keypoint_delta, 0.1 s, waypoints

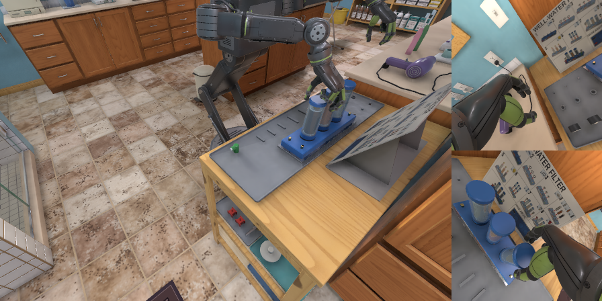R 306 395 625, -16 98 9, 86 19 -48, 72, tips 15 3 125, 24 90 125, 6 90 125, -10 40 66, -22 39 60. L 655 331 1010, 2 100 -3, -63 4 78, 41, tips 15 -19 124, 23 -74 126, 6 -75 126, -10 -40 66, -22 -39 60. Base. Camera 1379, -2 70 71, 100 3 0

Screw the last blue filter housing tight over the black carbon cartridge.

R500502501520504487480496509t500512500i500487500m500487501r500500500l500500500 L500500500503500496498500503t500501500i500499500m500500500r500500500l500500499 B500501500
